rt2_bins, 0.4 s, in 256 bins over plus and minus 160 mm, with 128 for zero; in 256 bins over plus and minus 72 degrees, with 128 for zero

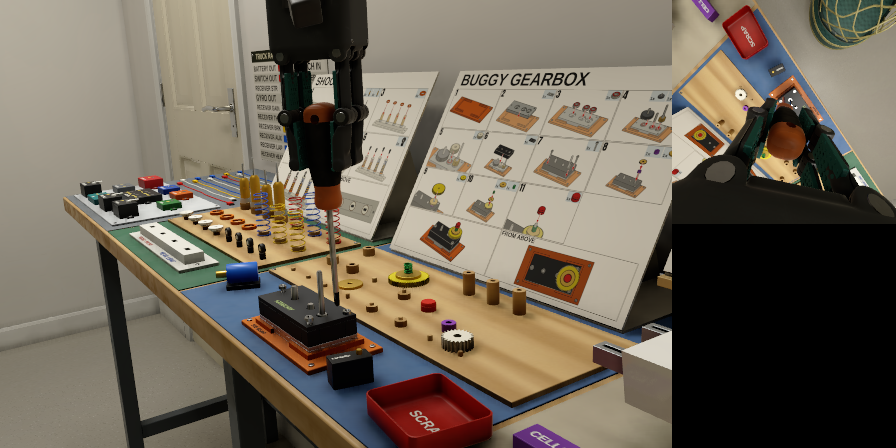R 696 -124 208, 0 0 -100, -29 96 0, 30. Camera 213 -556 291, 73 64 -24, 65 -76 -6

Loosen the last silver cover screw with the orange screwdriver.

0 133 127 128 128 128 48 207
